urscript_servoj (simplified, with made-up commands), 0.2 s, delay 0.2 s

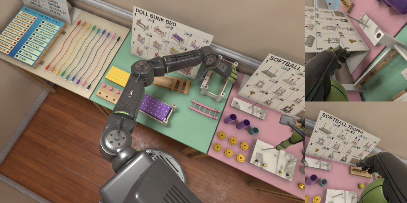R joints 113 38 -76 105 -99 98 -115, 478 -130 1206, 0 0 -100, 100 0 0, 96, tips 15 -12 123, 21 106 124, 4 106 125, -13 107 122, -28 104 102. L joints 70 35 -73 63 89 -49 -56, 655 199 883, 32 13 -94, -36 93 1, 96, tips 13 33 110, 20 -124 110, 4 -120 113, -13 -113 113, -29 -101 102. Torso joints 424. Base. Camera 94 87 1829, 20 24 -95, 75 -66 -1
right: servoj([1.9759, 0.6663, -1.3330, 1.8336, -1.7321, 1.7027, -2.0072])
right: rq_move(0)
right: set_thumb([0.015, -0.012, 0.123])
right: set_index([0.021, 0.106, 0.124])
right: set_middle([0.004, 0.106, 0.125])
right: set_ring([-0.013, 0.107, 0.122])
right: set_little([-0.028, 0.104, 0.102])
left: servoj([1.2179, 0.6162, -1.2720, 1.1051, 1.5553, -0.8478, -0.9825])
left: rq_move(0)
left: set_thumb([0.013, 0.033, 0.110])
left: set_index([0.020, -0.124, 0.110])
left: set_middle([0.004, -0.120, 0.113])
left: set_ring([-0.013, -0.113, 0.113])
left: set_little([-0.029, -0.101, 0.102])
set_torso([0.424])
set_base([0.000, 0.000, 0.0000])

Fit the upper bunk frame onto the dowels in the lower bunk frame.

left: servoj([1.2070, 0.6123, -1.2713, 1.0976, 1.5544, -0.8379, -0.9905])
left: set_thumb([0.015, 0.034, 0.108])
left: set_index([0.021, -0.128, 0.109])
left: set_middle([0.004, -0.127, 0.111])
left: set_ring([-0.012, -0.127, 0.107])
left: set_little([-0.030, -0.123, 0.086])
set_base([0.000, 0.000, -0.0002])
